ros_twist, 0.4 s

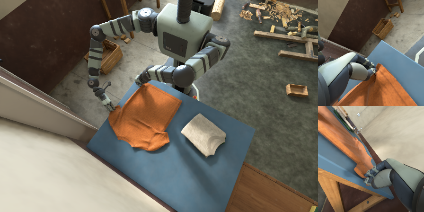R 564 -208 844, 21 45 -87, 35 80 49, 0, tips 13 31 104, 19 42 105, 4 41 105, -11 38 102. L 311 -140 843, 0 10 -99, 1 99 10, 0, tips 15 -42 101, 17 -49 106, 4 -40 102, -11 -41 102. Base. Camera 690 268 1748, -30 -23 -93, -51 86 -5

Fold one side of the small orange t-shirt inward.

right_twist: {linear: {x: 0.002, y: 0.007, z: 0.044}, angular: {x: 0.00, y: 0.00, z: 0.00}}
right_gripper: {position: 0.000}
right_thumb: {thumb_x: -0.002, thumb_y: -0.024, thumb_z: 0.013}
right_index: {index_x: 0.004, index_y: 0.015, index_z: 0.009}
right_middle: {middle_x: -0.002, middle_y: 0.007, middle_z: 0.004}
right_ring: {ring_x: 0.000, ring_y: 0.000, ring_z: 0.000}
left_twist: {linear: {x: 0.000, y: 0.005, z: 0.025}, angular: {x: -0.02, y: 0.01, z: 0.00}}
left_gripper: {position: 0.000}
left_thumb: {thumb_x: 0.000, thumb_y: 0.000, thumb_z: 0.000}
left_index: {index_x: 0.000, index_y: 0.000, index_z: 0.000}
left_middle: {middle_x: 0.000, middle_y: 0.000, middle_z: 0.000}
left_ring: {ring_x: 0.000, ring_y: 0.000, ring_z: 0.000}
cmd_vel: {linear: {x: 0.000, y: 0.000}, angular: {z: 0.000}}
